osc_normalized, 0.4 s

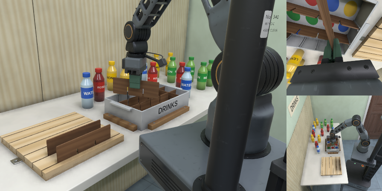R 476 59 130, 0 1 -100, -73 69 0, 2. Base. Camera -290 445 388, 83 -45 -33, -47 -88 4

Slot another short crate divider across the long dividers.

[0.157, -0.422, 0.005, 0.000, -0.002, -0.441, 0.99, 0.000, 0.000, 0.000]
